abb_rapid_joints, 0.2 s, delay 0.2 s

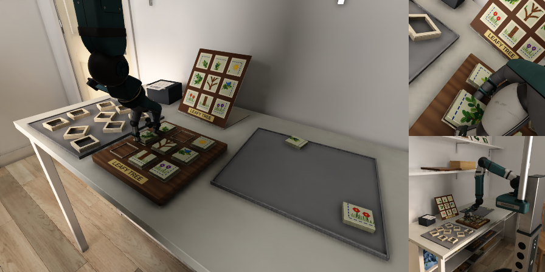R joints -14 58 124 -36 12, 476 129 43, -8 11 -99, 99 8 -7, 30, tips 15 15 124, 15 76 126, 7 43 67. Torso joints 782. Camera 172 -353 351, 66 57 -50, 66 -75 2
MoveAbsJ [-14.3,58.4,124.1,-36.1,12.5], vmax, fine, tool0;
g_MoveTo 29.9;
Set_thumb [15.0,14.7,124.2];
Set_index [15.0,75.9,125.5];
Set_middle [6.6,43.2,67.4];
Set_torso [781.7];

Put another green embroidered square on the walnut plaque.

MoveAbsJ [-14.4,60.2,125.1,-42.5,12.7], vmax, fine, tool0;
g_MoveTo 14.9;
Set_thumb [15.9,19.3,123.4];
Set_index [16.0,71.3,124.5];
Set_middle [6.6,43.2,68.2];
